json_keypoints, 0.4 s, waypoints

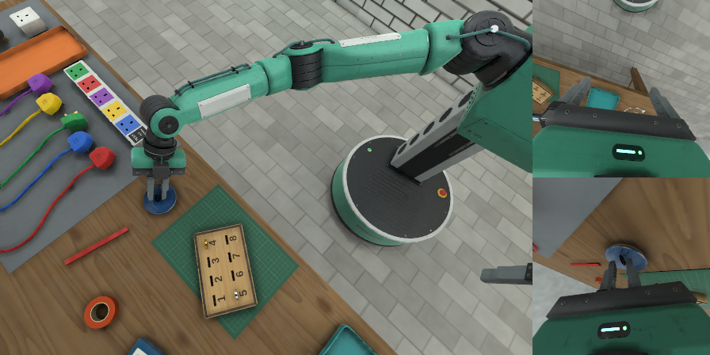R 750 -699 31, 58 14 -80, -67 64 -38, 19. L 577 -32 273, 0 0 -100, 0 100 0, 110. Camera 786 -412 660, -34 -13 -93, -55 83 9
{"right": {"points": [680.2, -716.1, 126.7, 763.2, -711.6, 38.0, 737.4, -686.9, 23.4]}, "left": {"points": [577.6, -31.8, 393.0, 577.2, 33.5, 273.1, 577.3, -96.5, 272.9]}}

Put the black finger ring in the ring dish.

{"right": {"points": [680.3, -716.3, 132.7, 768.2, -716.6, 46.7, 732.3, -682.4, 26.5]}, "left": {"points": [577.3, -31.7, 393.1, 577.1, 33.4, 273.1, 577.2, -96.6, 273.0]}}
